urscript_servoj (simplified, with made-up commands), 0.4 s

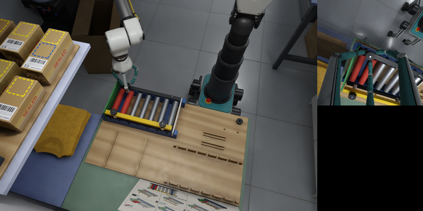R joints 40 85 -66 119 73 -70 -47, 398 -470 860, 0 0 -100, 10 99 0, 40, tips 0 -26 199, 23 14 199, -23 14 199. Torso joints 436. Base. Camera 952 -140 1765, -47 -15 -87, -27 96 -2
servoj([0.7062, 1.4802, -1.1524, 2.0843, 1.2662, -1.2240, -0.8269])
rq_move(196)
set_thumb([0.000, -0.026, 0.199])
set_index([0.023, 0.014, 0.199])
set_middle([-0.023, 0.014, 0.199])
set_torso([0.436])
set_base([0.000, 0.000, 0.0000])

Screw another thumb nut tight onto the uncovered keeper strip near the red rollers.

servoj([0.7056, 1.4815, -1.1525, 2.0862, 1.2657, -1.2235, -0.8309])
rq_move(211)
set_thumb([0.000, -0.019, 0.199])
set_index([0.016, 0.010, 0.199])
set_middle([-0.016, 0.009, 0.199])
